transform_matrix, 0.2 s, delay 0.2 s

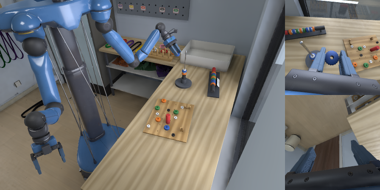R 548 -417 241, 35 -15 -93, 3 99 -15, 94. L 334 644 331, 70 12 -71, 17 -99 1, 37. Base. Camera 1205 -366 1003, -62 47 -63, 64 77 -6
right matrix: -0.937 0.028 0.348 0.548 -0.025 0.989 -0.147 -0.417 -0.348 -0.147 -0.926 0.241; gripper: 0.094
left matrix: 0.694 0.171 0.699 0.334 0.125 -0.985 0.117 0.644 0.709 0.006 -0.705 0.331; gripper: 0.037
base: 0.000 0.000 0.000

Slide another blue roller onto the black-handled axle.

left matrix: 0.691 0.207 0.693 0.311 0.147 -0.978 0.146 0.719 0.708 0.001 -0.706 0.354; gripper: 0.027
